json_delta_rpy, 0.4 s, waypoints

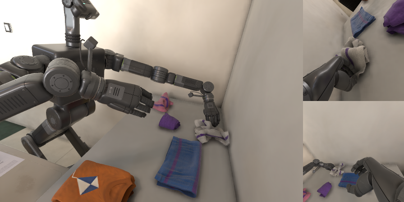R 487 -154 1101, -2 82 -57, 99 9 9, 40, tips 15 19 124, 21 74 126, 4 74 126, -13 74 122, -28 76 109. L 678 361 815, 21 4 -98, -37 93 -4, 4, tips 17 -43 119, 21 -61 123, 4 -63 124, -13 -63 122, -27 -66 109. Base. Camera 715 -563 1304, -38 83 -40, 89 45 9

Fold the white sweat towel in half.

{"right": {"position": {"x": 0.0, "y": 0.0, "z": 0.1}, "thumb": {"thumb_x": -0.5, "thumb_y": 0.6, "thumb_z": 0.0}, "index": {"index_x": -0.1, "index_y": -0.4, "index_z": 0.0}, "middle": {"middle_x": 0.1, "middle_y": -0.8, "middle_z": -0.1}, "ring": {"ring_x": 0.0, "ring_y": 0.1, "ring_z": 0.0}, "little": {"little_x": 0.1, "little_y": -0.6, "little_z": 0.0}}, "left": {"position": {"x": -0.4, "y": 1.6, "z": -3.0}, "grip": 0.13, "thumb": {"thumb_x": -1.2, "thumb_y": 8.5, "thumb_z": 3.9}, "index": {"index_x": 0.0, "index_y": -0.5, "index_z": 1.1}, "middle": {"middle_x": 0.0, "middle_y": 0.6, "middle_z": 0.9}, "ring": {"ring_x": 0.0, "ring_y": 4.3, "ring_z": 0.0}, "little": {"little_x": 0.0, "little_y": 4.7, "little_z": 0.0}}, "base": {"forward": -0.2, "left": 0.0, "turn_left": 0.0}}
